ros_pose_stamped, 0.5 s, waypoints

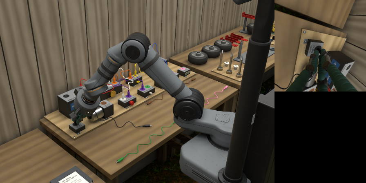R 681 245 67, 57 -2 -82, 42 87 27, 9. Base. Camera -398 932 937, 61 -61 -50, -70 -71 1
pose: {position: {x: 0.6808, y: 0.2446, z: 0.0675}, orientation: {x: 0.247, y: 0.923, z: 0.068, w: 0.289}}
gripper: {position: 0.0088}
base: {forward: 0.0000, left: 0.0000, turn_left: 0.000}

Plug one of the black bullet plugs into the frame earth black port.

pose: {position: {x: 0.6817, y: 0.2446, z: 0.0684}, orientation: {x: 0.247, y: 0.923, z: 0.068, w: 0.289}}
gripper: {position: 0.0210}
